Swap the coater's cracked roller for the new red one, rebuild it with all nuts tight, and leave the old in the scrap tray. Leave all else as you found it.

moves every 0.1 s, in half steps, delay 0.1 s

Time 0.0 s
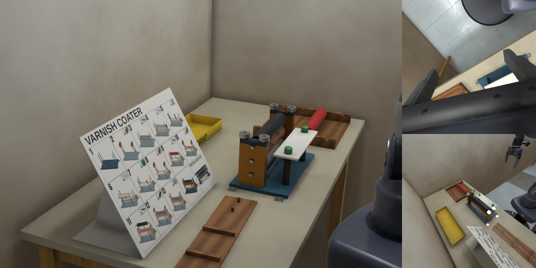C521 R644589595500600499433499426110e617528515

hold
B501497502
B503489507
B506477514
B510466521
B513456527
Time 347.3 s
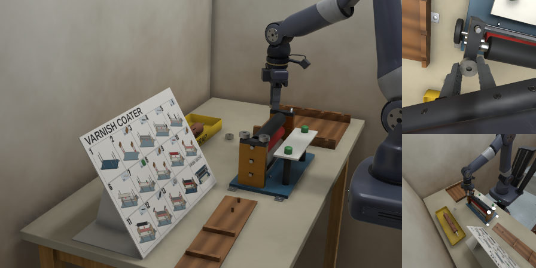C521 R562639662500600500499500400027e615533615

R500500500498622502500
R500500500498620500500
R500500500498620502500
R500500500498620502500
R500500500498620502500
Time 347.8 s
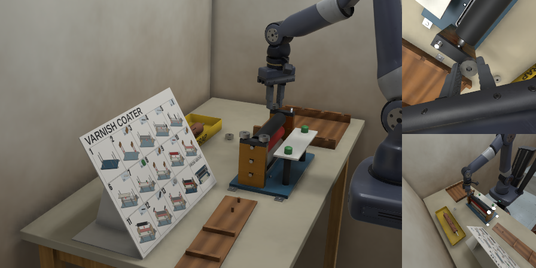C521 R562639662500600500409500458027e615533615

R500500500498620502500
R502500500498620502500
R502500500500620502500
R502500500500620502500
R502500500500620502500
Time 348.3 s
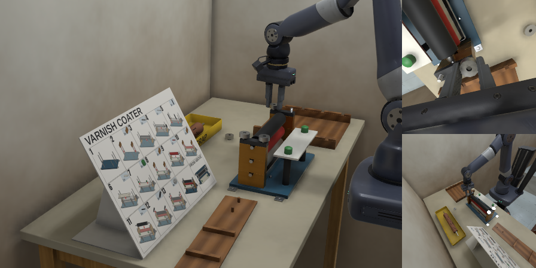C521 R561639662501600500431500573027e615533615

R502500500500620502500
R502500500500622502500
R502500500500620502500
R502500500500614502500
R502500500500570502500
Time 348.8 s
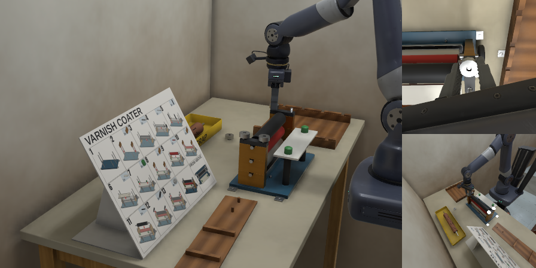C521 R561639662500600500534500594027e615533615

hold
R502500500500504500500
hold
hold
R502500500500500500513
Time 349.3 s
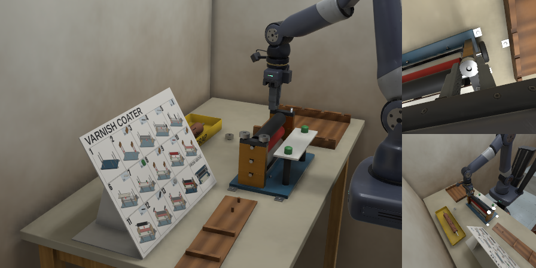C521 R561639662500600500544500590027e615533615

hold
hold
hold
R500500500500492500500
R500498500500450500500
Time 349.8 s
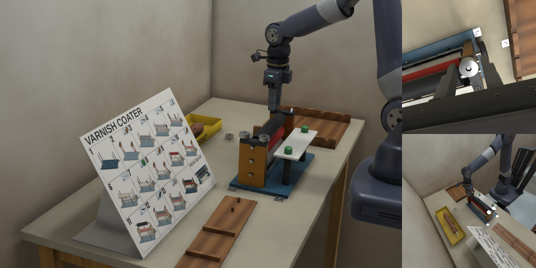C521 R562639662500600500543500590040e615533615

R500498500500408500500
R502498498500388500500
R502500498500386500500
R502500500502384500500
R500500500502382500500
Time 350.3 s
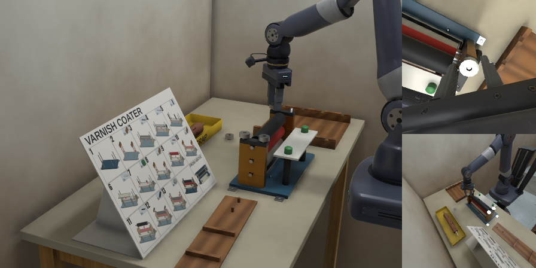C521 R562639662500600500458500591040e615533615

R500498500500382500500
R502498500500384500500
R502500500500386500500
R502500500502382500500
R500500500502384500500
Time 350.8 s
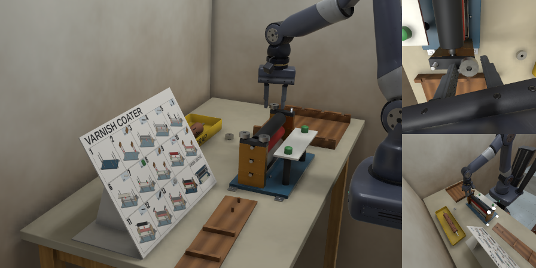C521 R561639662500600500400500504040e615533615

R500498500502382500500
R502500500500386500500
R502500500500384500500
R502500500502384500500
R500498498502386500500
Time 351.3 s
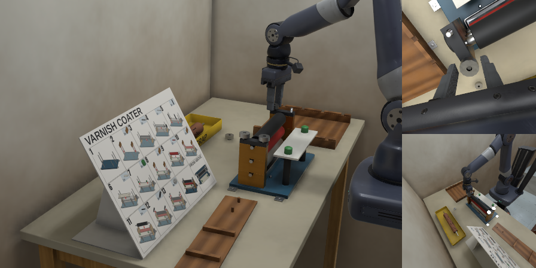C521 R561639662499600500460500408040e615533615

R500498498502384498500
R500500500502390498460
R502500500500430500500
R502498500500476500500
R502498500
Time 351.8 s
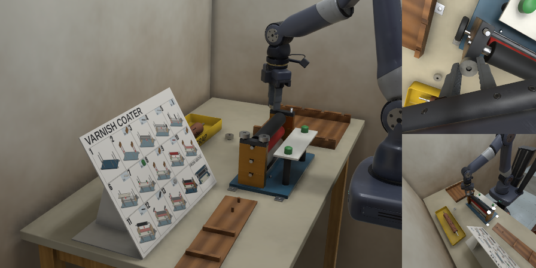C521 R561639662500600500533500406027e615533615

R502498500500508500500
R502498500500548500500
R502498500500588500500
R502498500498608500500
R502498500498610500500
